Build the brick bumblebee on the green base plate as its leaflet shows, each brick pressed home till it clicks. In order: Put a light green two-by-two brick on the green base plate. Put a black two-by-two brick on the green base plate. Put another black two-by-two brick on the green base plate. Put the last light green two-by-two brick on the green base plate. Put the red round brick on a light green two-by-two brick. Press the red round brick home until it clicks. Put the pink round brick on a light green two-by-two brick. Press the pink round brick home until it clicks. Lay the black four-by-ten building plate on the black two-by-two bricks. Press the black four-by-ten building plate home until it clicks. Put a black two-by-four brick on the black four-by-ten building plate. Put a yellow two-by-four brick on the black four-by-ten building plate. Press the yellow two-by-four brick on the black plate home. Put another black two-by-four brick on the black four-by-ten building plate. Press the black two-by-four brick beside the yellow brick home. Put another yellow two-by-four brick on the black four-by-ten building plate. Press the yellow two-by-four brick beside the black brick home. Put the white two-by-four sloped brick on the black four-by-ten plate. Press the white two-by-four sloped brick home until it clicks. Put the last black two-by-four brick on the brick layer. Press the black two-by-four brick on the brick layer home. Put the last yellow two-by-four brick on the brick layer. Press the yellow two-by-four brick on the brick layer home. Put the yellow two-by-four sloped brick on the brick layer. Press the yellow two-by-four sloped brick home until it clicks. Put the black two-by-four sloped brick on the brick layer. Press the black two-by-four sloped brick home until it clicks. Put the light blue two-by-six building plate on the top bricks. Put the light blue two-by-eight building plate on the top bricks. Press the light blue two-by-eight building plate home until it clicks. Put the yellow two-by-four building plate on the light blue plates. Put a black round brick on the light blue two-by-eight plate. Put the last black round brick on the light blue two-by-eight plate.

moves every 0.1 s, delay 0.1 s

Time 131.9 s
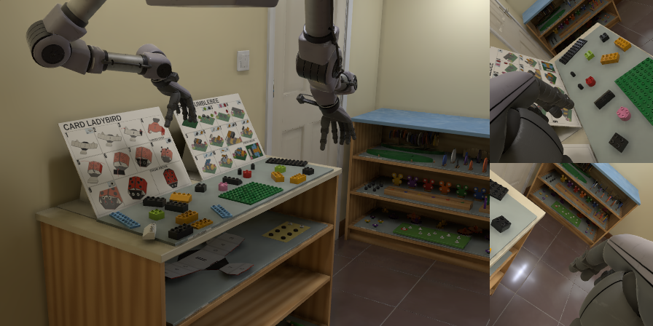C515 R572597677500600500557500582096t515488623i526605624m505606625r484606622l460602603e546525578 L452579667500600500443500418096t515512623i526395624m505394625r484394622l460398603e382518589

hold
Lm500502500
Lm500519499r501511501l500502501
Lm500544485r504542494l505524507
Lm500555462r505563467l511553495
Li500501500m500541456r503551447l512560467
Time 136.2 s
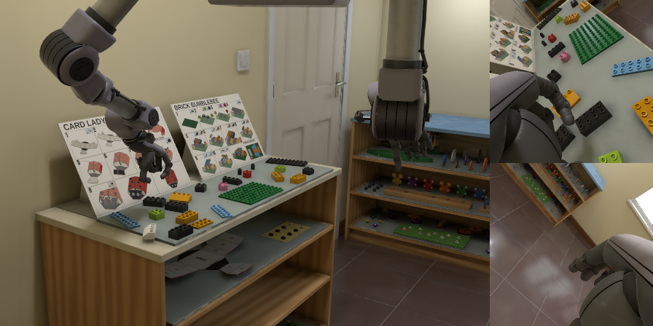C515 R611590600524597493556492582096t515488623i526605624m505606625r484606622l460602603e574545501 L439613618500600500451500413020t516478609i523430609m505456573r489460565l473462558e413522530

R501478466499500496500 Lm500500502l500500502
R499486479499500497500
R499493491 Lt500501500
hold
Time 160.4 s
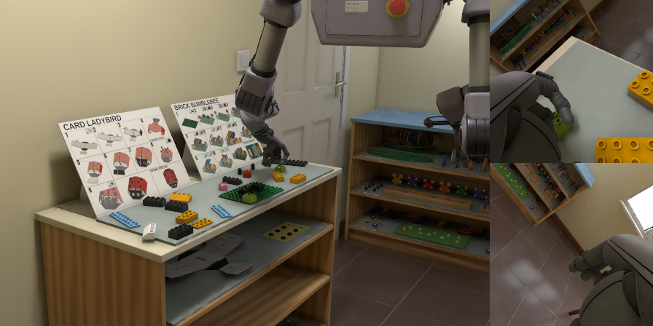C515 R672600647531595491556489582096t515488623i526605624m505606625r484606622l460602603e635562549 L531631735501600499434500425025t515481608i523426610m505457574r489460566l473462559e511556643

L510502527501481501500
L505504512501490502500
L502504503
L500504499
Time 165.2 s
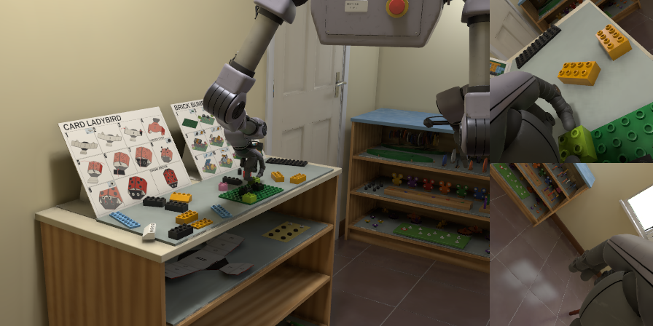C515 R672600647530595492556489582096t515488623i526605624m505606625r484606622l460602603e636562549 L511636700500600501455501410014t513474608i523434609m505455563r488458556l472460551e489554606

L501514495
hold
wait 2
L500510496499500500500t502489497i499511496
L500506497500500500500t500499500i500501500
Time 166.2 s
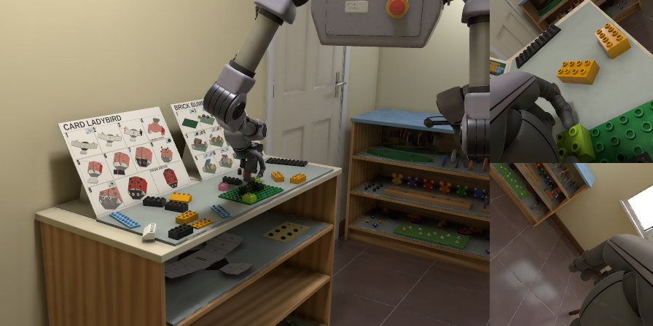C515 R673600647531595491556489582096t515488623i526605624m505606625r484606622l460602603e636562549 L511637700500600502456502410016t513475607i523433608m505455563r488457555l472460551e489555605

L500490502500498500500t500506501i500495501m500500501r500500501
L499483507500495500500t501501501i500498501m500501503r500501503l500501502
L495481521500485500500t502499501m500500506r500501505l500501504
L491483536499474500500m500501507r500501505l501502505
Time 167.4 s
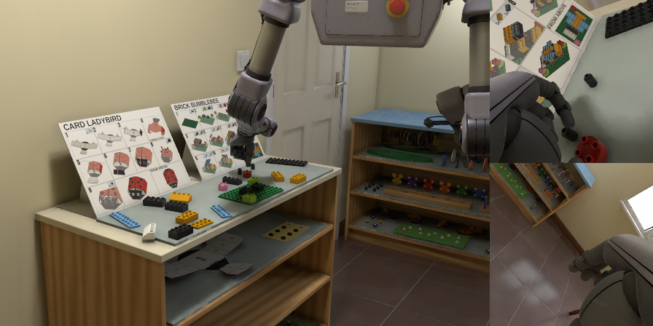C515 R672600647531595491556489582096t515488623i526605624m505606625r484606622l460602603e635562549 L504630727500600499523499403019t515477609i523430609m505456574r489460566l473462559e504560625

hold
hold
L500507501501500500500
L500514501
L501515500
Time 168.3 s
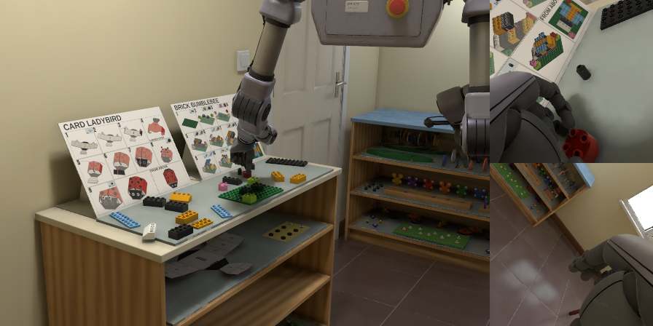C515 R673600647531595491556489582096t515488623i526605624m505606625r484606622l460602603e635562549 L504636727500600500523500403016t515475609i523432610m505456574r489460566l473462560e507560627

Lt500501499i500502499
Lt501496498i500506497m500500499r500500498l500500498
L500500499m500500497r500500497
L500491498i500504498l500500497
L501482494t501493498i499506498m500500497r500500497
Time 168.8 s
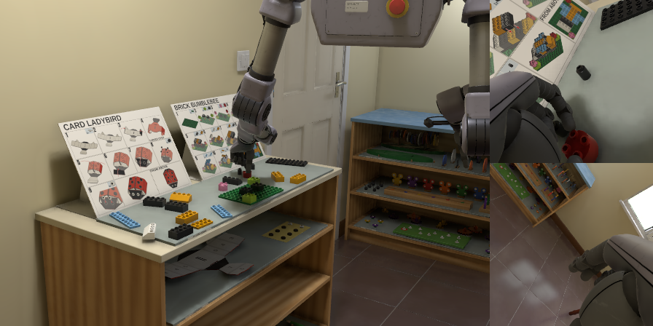C515 R673600647531595491556489582096t515488623i526605624m505606625r484606622l460602603e635562549 L504636727500600500523500403015t515475609i523434609m505456573r489460565l473462558e507560627

L503478484500498500500i499507498m500500497r500500497l500500498
L506480471500496499500t501492497i499508497m500500497l500500498
L510488459499495499500t501491497m500500497r500499497l500500498
L511495453499495499500t501490497i499509496m500500497l500499498
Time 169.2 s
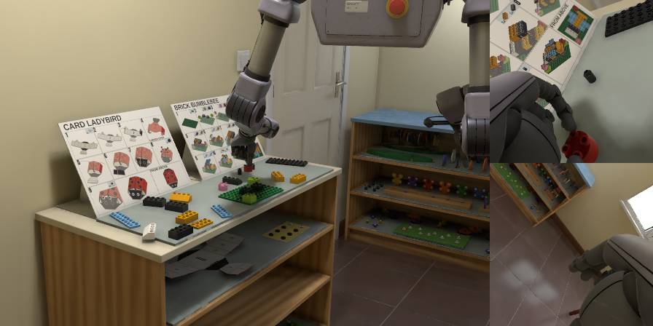C515 R673600647530595491556489582096t515488623i526605624m505606625r484606622l460602603e636562549 L505628721500600501526501403014t515475609i523435610m505456569r489460561l473462555e502560618

L510500456499495500500t502489496i499510495m500500497r500499498l500499498
L508501464500496500500
L505501478t503488496i499511495m500499498r500499498l500499498
L502501490
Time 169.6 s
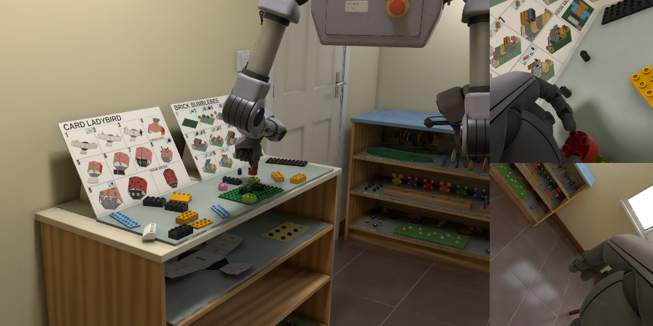C515 R673600647530595491556489582096t515488623i526605624m505606625r484606622l460602603e636562549 L509627703500600500533500406014t514475609i523435610m505456565r488459559l473461553e501560601

L501501498
hold
L500501500499499500500t502487495i499512495m500500499r500499499l500499499
hold
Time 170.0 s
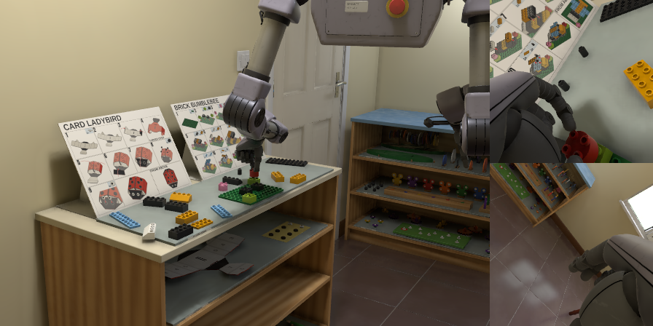C515 R673600647531595491556489582096t515488623i526605624m505606625r484606622l460602603e636562549 L510627700501600500533500406015t515475609i523435610m505455564r488458557l472461552e502559599

L500500500500500500500
hold
hold
L500502500502500500500
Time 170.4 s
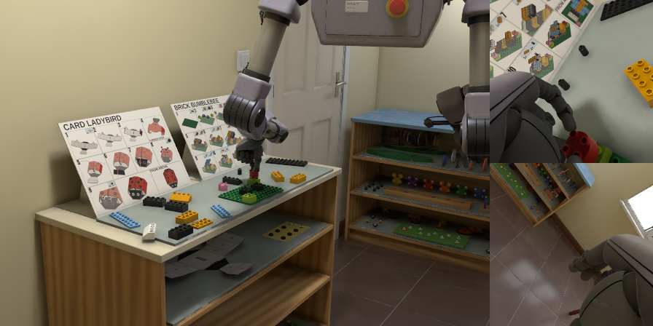C515 R673600647531595491556489582096t515488623i526605624m505606625r484606622l460602603e635562549 L510627700501600500534499406015t514475609i523435611m505455563r488457556l472460551e502560599

L500503499504500501500
L500503498
L500502499
L500504500
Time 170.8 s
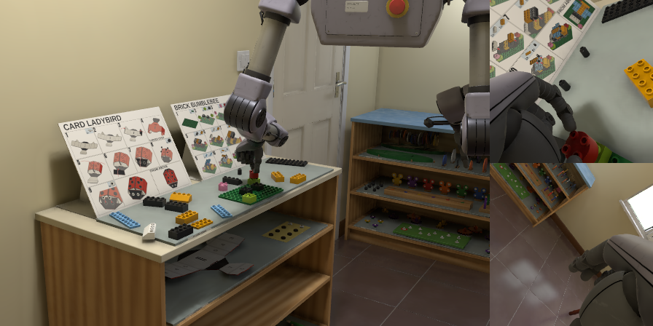C515 R673600647531595491556489582096t515488623i526605624m505606625r484606622l460602603e635562549 L510628700500600503534503406014t514475609i523435611m505455563r488457556l472460551e502560598

L500507499
L501506499
hold
hold
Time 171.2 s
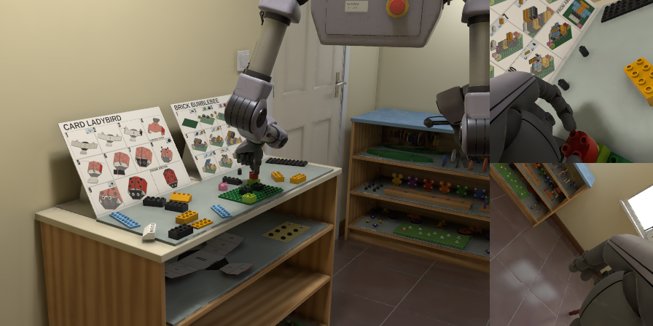C515 R672600647531595491556489582096t515488623i526605624m505606625r484606622l460602603e635562549 L510629700500600504533504406015t514475608i523434611m505455563r488457556l472460551e503560598

L500504498
Lt502491497i499509495
L500503499t501497499i500503499
L500501499500500500500t500501500i500499500
L500496500
L500493500t501498500i500503499m500501511r500503510l501503509
L499493500498498500500t502493499i500507497m500501509r500503508l501503507
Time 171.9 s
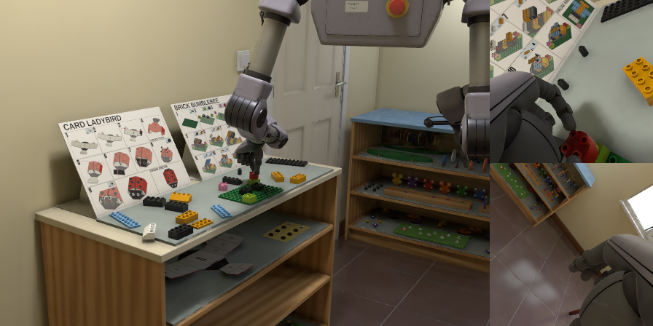C515 R673600647531595491556489582096t515488623i526605624m505606625r484606622l460602603e635562549 L510629700500600504533503406015t514475608i523434610m505455563r488457556l472460551e503560598

L499497500497496500500t502489497i499510495m500500504r500501504l500501503
L500500501497496500500t500499500i500502500m500500503r500500503l500500503
L500503500t500500501m500500503
L500507499t499503502
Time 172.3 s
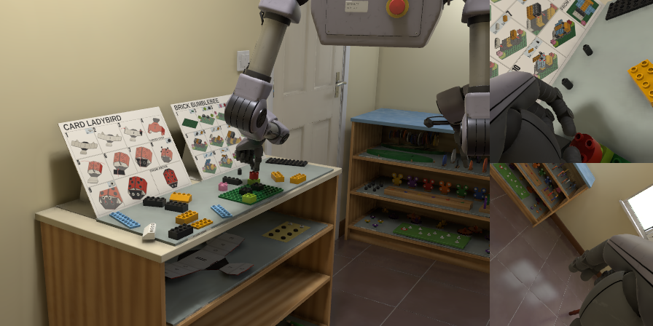C515 R673600647531595491556489582096t515488623i526605624m505606625r484606622l460602603e636562549 L510627700500600500537501407003t516467606i522442607m505456571r489459563l473462557e503560599

L500510498t500498499i500503499m500500501r500500499l500500499
L501510498t500499500i500500501r500500501l500500499
L501511497t500497500i500501500r500501500
L500510496t501495500i500502500m500500497r500500498l500499498
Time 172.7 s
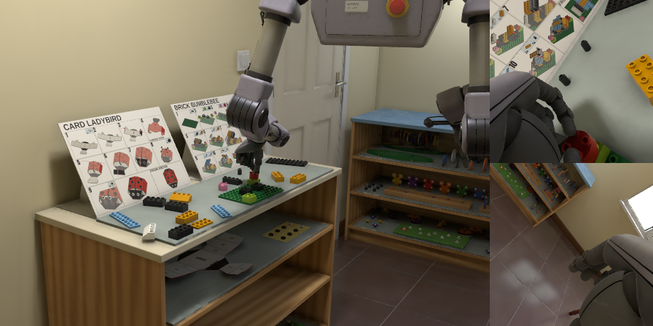C515 R672600647531595492556489582096t515488623i526605624m505606625r484606622l460602603e635562549 L510630700500600500538500407004t515468606i522442607m505456574r489460565l473463559e504560599

L501508496t501495500l500500497
L500504498m500500497r500500497
L500499500t500498501m500500497r500500497l500500498
L499495501500500500500t500501502i500499502m500500497l500500498
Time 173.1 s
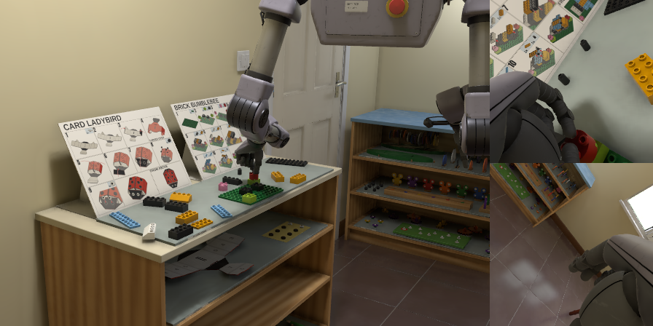C515 R672600647530595491556489582096t515488623i526605624m505606625r484606622l460602603e635562549 L510630700500600500538500407000t516464605i522444606m505456571r489460563l473462556e504560599

L499493501i500498502m500500497r500500497
L500495501t499505502i500495502m500500505r500500505l500500505
L500498500l500500505
hold
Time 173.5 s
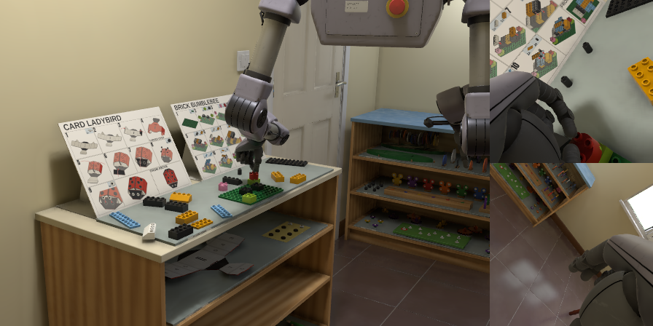C515 R672600647530595491556489582096t515488623i526605624m505606625r484606622l460602603e636562549 L510628700500600500538500407001t516465607i522442609m505457569r489460561l473462555e503560599

hold
hold
hold
L500498500
L500496500
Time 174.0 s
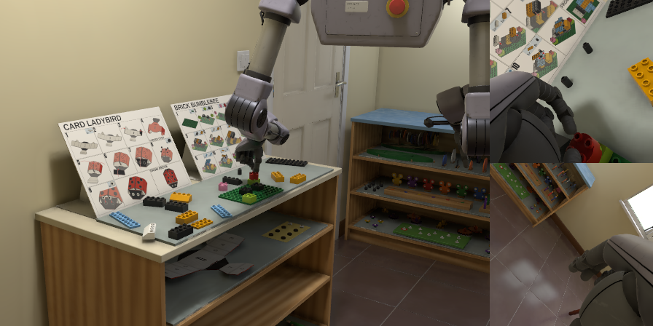C515 R673600647531595491556489582096t515488623i526605624m505606625r484606622l460602603e636562549 L510628700500600500538500407005t515468608i522439609m505456574r489460566l473462559e503560599

L500495500
L499495499t500501500i500499500
L493497496500498500500t500505500i500496500
L485499493500495500500t500508501i501492500
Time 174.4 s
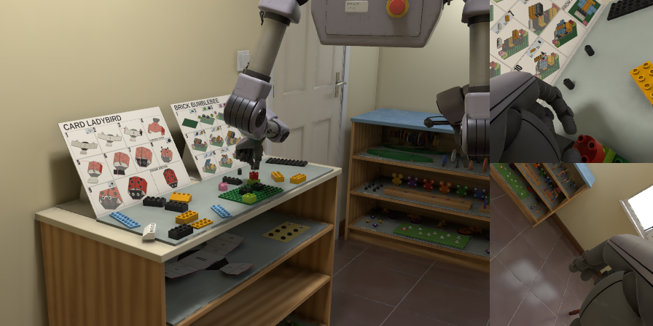C515 R673600647531595491556489582096t515488623i526605624m505606625r484606622l460602603e635562549 L509626700500600500538500407006t515469608i522438610m505456574r489460566l473462559e502560598

L472500486500490500500t501508500
L461501480500486500500t500505500
L455503477500485500500i500498500
L457505478500486500500
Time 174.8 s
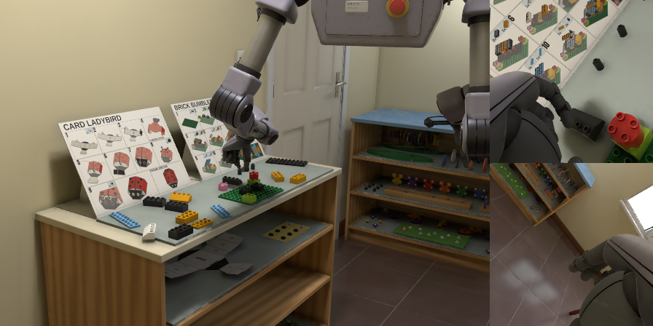C515 R673600647530595491556489582096t515488623i526605624m505606625r484606622l460602603e636562549 L496626693500600501552500415018t515477608i523431610m505456574r489460566l473462559e493555595

L468506484499489500500
L479507489499492501500
L491506496
L497505498500499500500
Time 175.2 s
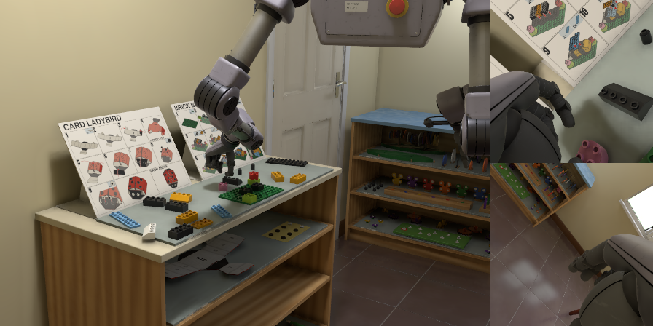C515 R672600647530595491556489582096t515488623i526605624m505606625r484606622l460602603e636562549 L484628687500600500564500423019t515477608i523430610m505456574r489460566l473462559e484550593

hold
hold
hold
L501509501
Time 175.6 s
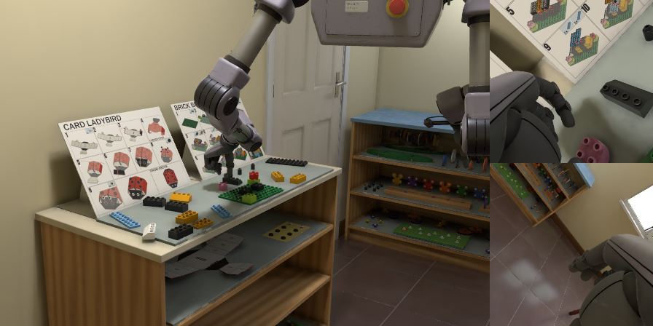C515 R673600647531595491556489582096t515488623i526605624m505606625r484606622l460602603e636562549 L484629687500600500564500423019t515477608i523430610m505456574r489460566l473462559e484550593

L501517501
L502517500
L500511499t500498500i500502500
L499506500t500495500i499505500
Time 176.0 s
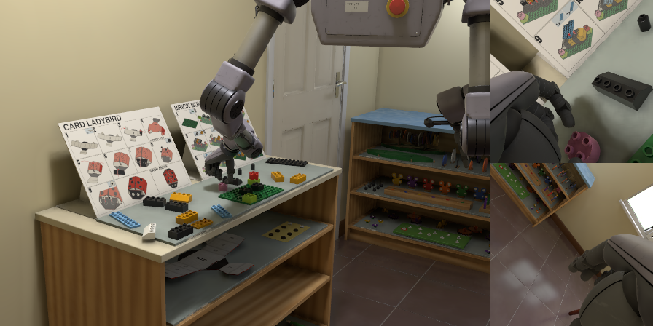C515 R673600647531595491556489582096t515488623i526605624m505606625r484606622l460602603e635562549 L484635687500600500564500423019t515477608i523430610m505456574r489460566l473462559e488552594

hold
L500501500i499505500
Lt501501499i500502499
Lt501496498i500506497m500500498r500500498l500500498
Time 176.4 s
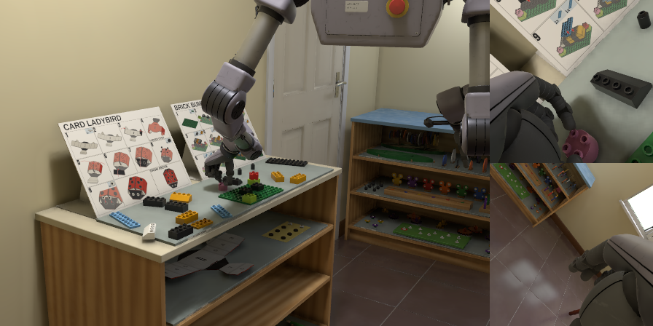C515 R672600647531595491556489582096t515488623i526605624m505606625r484606622l460602603e635562549 L484636687500600500564500423014t515474609i523434610m505456574r489460566l473462559e489553594

L501499499t501492496i499509495m500500497r500500497
L502489498500501500500t501489497i499509496m500500497l500500497
L504478495500502500500t501488496i499511496m500500497r500500497
L510471484500505500500t502488496m500500497r500500497l500500498
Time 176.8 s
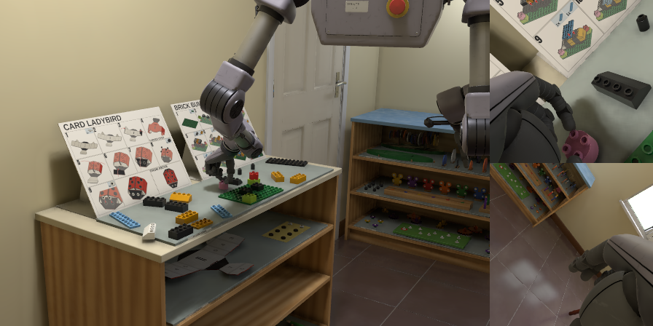C515 R673600647531595491556489582096t515488623i526605624m505606625r484606622l460602603e636562549 L484633686500600500563500423014t515475609i523435609m505456571r489460563l473462557e488552594

L519470471500509500500m500500497l500500498
L528478457500513500500i499511495m500500497r500500497l500500498
L532489451500515500500
L533496450499515499500m500500497r500499497l500499498
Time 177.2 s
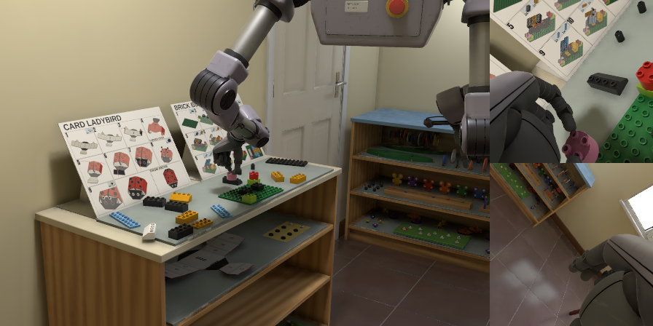C515 R672600647530595491556489582096t515488623i526605624m505606625r484606622l460602603e636562549 L493622672500600500552500414014t514475609i523435610m505456567r489460560l473462554e483545581

L531500453499514499500
L524505464500511499500m500500497r500499498l500499498
L516510477500507499500
L507513490
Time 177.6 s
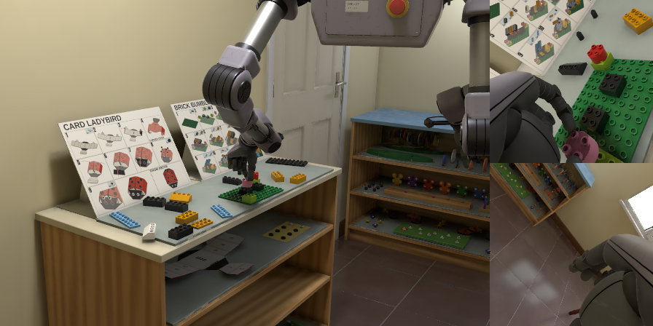C515 R673600647531595491556489582096t515488623i526605624m505606625r484606622l460602603e635562549 L504623655500600500536500407014t514475609i523435610m505456564r488459557l473461552e492540562

L502513497m500499499r500499499l500499499
L501509500
L500503500500501500500
hold
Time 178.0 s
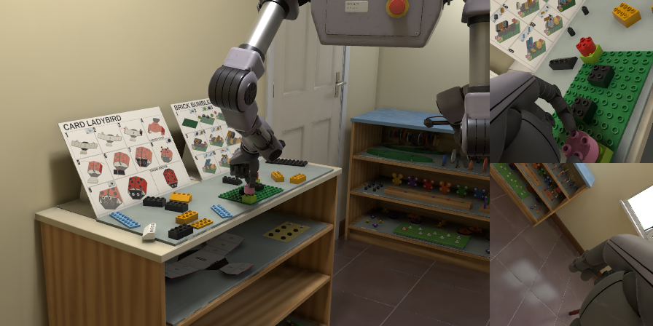C515 R673600647531595491556489582096t515488623i526605624m505606625r484606622l460602603e635562549 L506627654501600500534499406015t514475609i523435610m505455563r488458556l472460551e495541561

hold
L500501500500499499500
L500502500501499499500
L500502500
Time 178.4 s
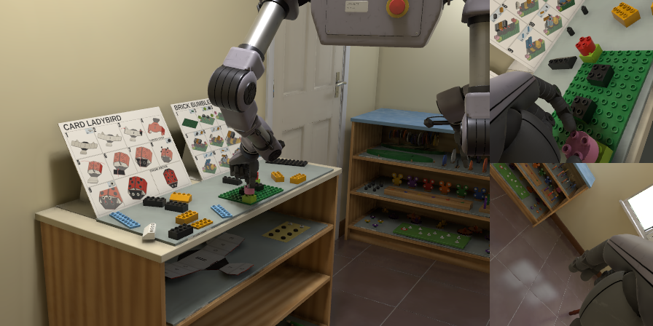C515 R673600647531595491556489582096t515488623i526605624m505606625r484606622l460602603e635562549 L506628653501600500534499406015t514475609i523435610m505455563r488458556l472460551e495541561

L500503499
L500505499
L500506499
L500505500
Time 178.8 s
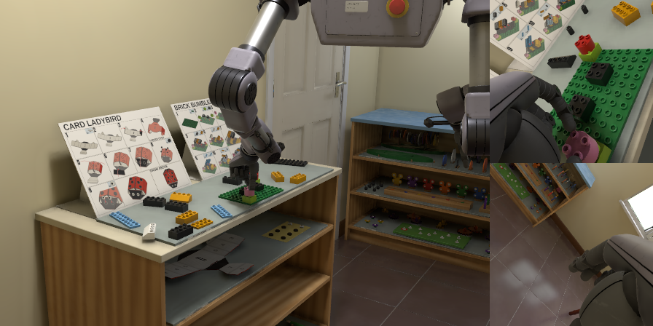C515 R673600647531595491556489582096t515488623i526605624m505606625r484606622l460602603e635562549 L506629653501600500534500406015t514475609i523435610m505455563r488458556l472460551e495541561

hold
hold
hold
hold
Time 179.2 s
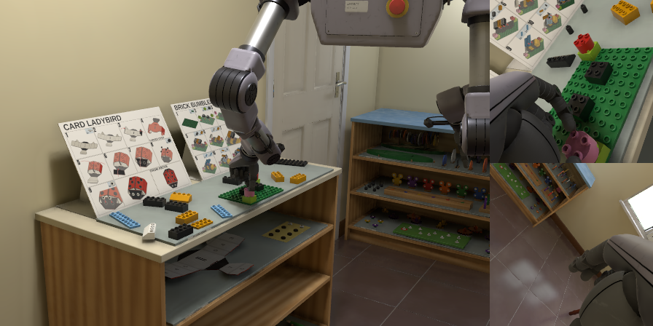C515 R672600647531595491556489582096t515488623i526605624m505606625r484606622l460602603e635562549 L506630653501600501534500406015t514475609i523435610m505455563r488458556l472460551e495541562

hold
Lt504488496r500499500
hold
Lt503491497i499508496
L500501499t501497499i500503499r500501500
L500500500t500501500i500499500
L500495500
L500491500t502497499i500502499m500501511r500502510l501502508
L500492500500498501500t502493498i499506497m500501510r500502508l501502507
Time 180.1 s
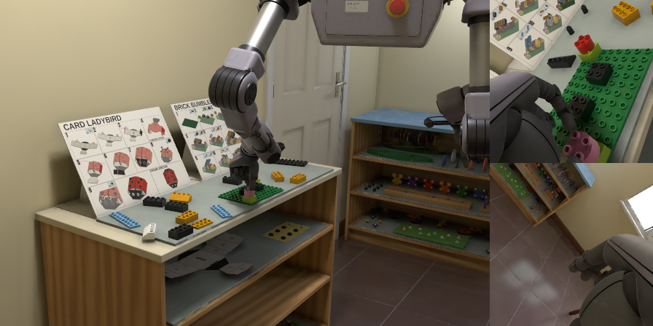C515 R673600647531595491556489582096t515488623i526605624m505606625r484606622l460602603e635562549 L506628653501600500534500406016t514476609i523434610m505455563r488458556l472460551e495541561

L501497499500496501500t502489497i499510496m500500504r500500504l500501503
L502501500500497501500t500499501i500501501m500500503r500500503l500500503
L500503500t500500501i500499502m500500503
L499506500t500505501
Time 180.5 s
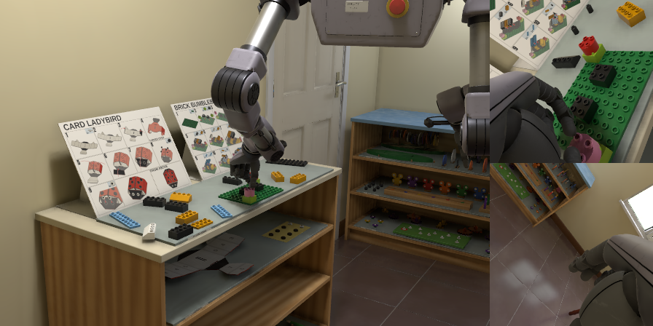C515 R673600647531595491556489582096t515488623i526605624m505606625r484606622l460602603e636562549 L506627653500600500538500407005t516468607i522440608m505457572r489460564l473462558e496541561

L500508499t501498499i500504499m500499500r500500499l500500499
L501509499t500499500i500500501m500500501r500500501l500501500
L500507499t500498500i500501500m500501500r500501500l500500499
L500507498t500495499i500503499m500500498r500500498l500500498
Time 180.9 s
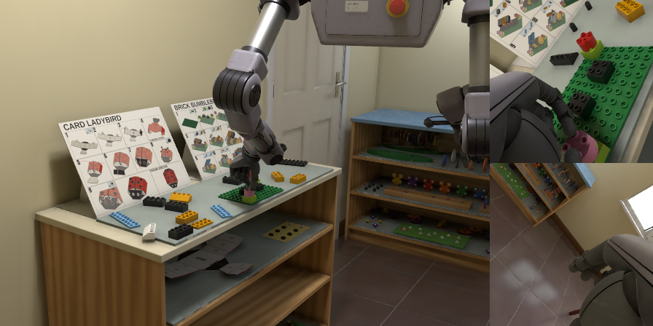C515 R672600647531595491556489582096t515488623i526605624m505606625r484606622l460602603e635562549 L506630653500600501537501407005t516469607i522442608m505456574r489460566l473463559e497542561

L500506498t500494499i500504499m500500497
L500502499i500503500m500500497r500500497l500500497
L500498500t500498501i500499501m500500497r500500497
L499494501t500500502i500497502m500500497l500500498
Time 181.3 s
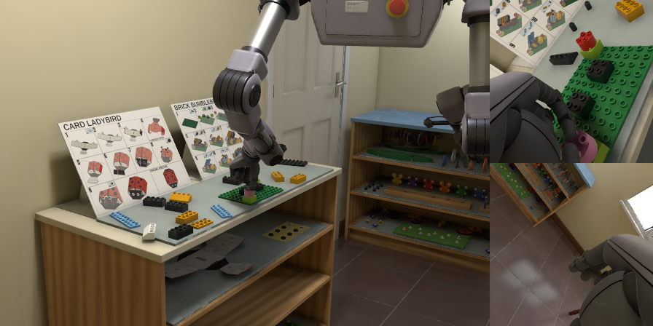C515 R673600647531595491556489582096t515488623i526605624m505606625r484606622l460602603e635562549 L506630653500600500538500407000t516464605i522445607m505457571r489460563l473462556e497542561

L499492501t499504503i500495503m500500504r500500504l500500504
L500495501t499505502i500495502
Lm500500504
hold
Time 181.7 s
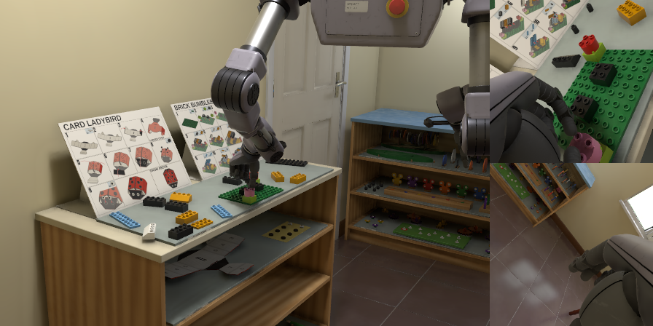C515 R672600647531595491556489582096t515488623i526605624m505606625r484606622l460602603e636562549 L506628653500600500537500407004t515467608i522440609m505457574r489460566l473463559e496541561

hold
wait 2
L500498500
L500496500
L500495500
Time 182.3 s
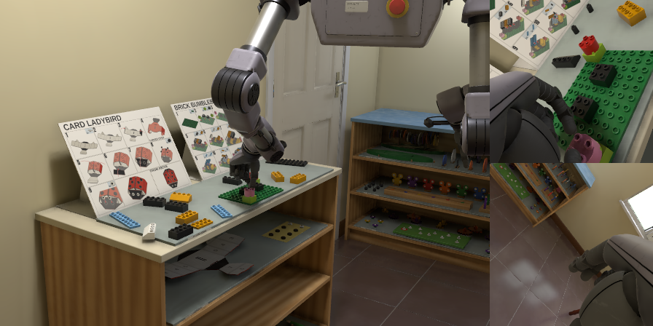C515 R673600647531595491556489582096t515488623i526605624m505606625r484606622l460602603e636562549 L506627653500600500538500407006t515469608i522439610m505457574r489460566l473462560e497541561

L500495501t500501500i500499500
L501496508t500505500i500495500
L503498518500499500500t500508501i501492500
L507500535500497500500i501493500
